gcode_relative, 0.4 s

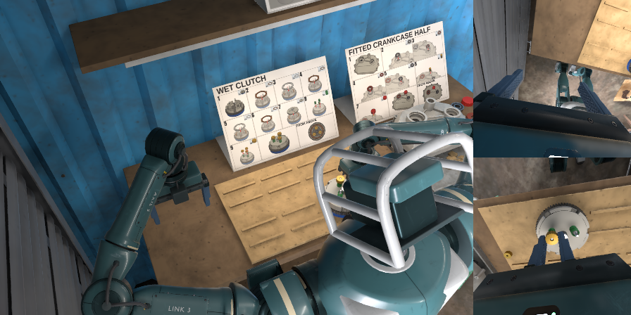R 381 -209 106, 1 0 -100, -9 100 0, 23. L 337 320 338, 0 -1 -100, 0 -100 1, 110. Base. Camera -271 389 1126, 65 -23 -73, -39 -92 -6

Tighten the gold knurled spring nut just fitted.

T1 G91 G1 X0.2 Y0.3 Z-0.2 A0.3 B-0.2 C-47.8 S14.5
